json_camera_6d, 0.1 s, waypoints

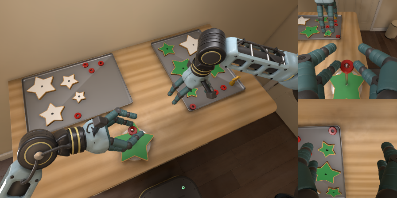R 145 -26 603, -3 45 89, -93 31 -19, 112, tips 19 -66 131, 19 66 131, -19 66 131, -19 -66 131. L -44 81 462, 82 -8 57, 37 84 -41, 36, tips 19 26 131, 19 -26 131, -19 -20 133, -19 19 133. Base. Camera 668, 4 -45 -89
{"right": {"position": [0.145, -0.026, 0.603], "rotation": [0.366, 0.836, -0.410, -0.930, 0.312, -0.194], "gripper": 0.112, "thumb": [0.019, -0.066, 0.131], "index": [0.019, 0.066, 0.131], "middle": [-0.019, 0.066, 0.131], "ring": [-0.019, -0.066, 0.131]}, "left": {"position": [-0.044, 0.081, 0.462], "rotation": [0.441, -0.541, -0.716, 0.367, 0.837, -0.407], "gripper": 0.036, "thumb": [0.019, 0.026, 0.131], "index": [0.019, -0.026, 0.131], "middle": [-0.019, -0.020, 0.133], "ring": [-0.019, 0.019, 0.133]}, "base": [0.000, 0.000, 0.000]}

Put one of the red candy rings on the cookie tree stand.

{"right": {"position": [0.146, -0.027, 0.603], "rotation": [0.365, 0.836, -0.409, -0.930, 0.312, -0.194], "gripper": 0.112, "thumb": [0.019, -0.066, 0.131], "index": [0.019, 0.066, 0.131], "middle": [-0.019, 0.066, 0.131], "ring": [-0.019, -0.066, 0.131]}, "left": {"position": [-0.048, 0.131, 0.560], "rotation": [0.442, -0.542, -0.715, 0.367, 0.836, -0.407], "gripper": 0.036, "thumb": [0.019, 0.026, 0.131], "index": [0.019, -0.026, 0.131], "middle": [-0.019, -0.016, 0.132], "ring": [-0.019, 0.014, 0.132]}, "base": [0.000, 0.000, 0.000]}
